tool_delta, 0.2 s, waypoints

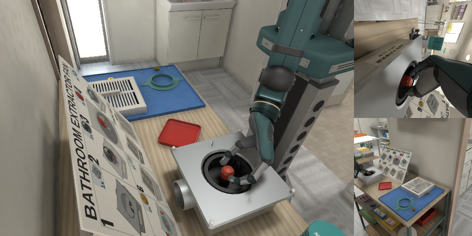R 144 414 323, -72 66 -19, 33 9 -94, 33, tips 15 23 125, 21 71 126, 4 71 125. Base. Camera 496, 3 64 77, 100 -5 0

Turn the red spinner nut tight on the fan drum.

R500499500501505503486t500506500i500493500m500490501 B501500500
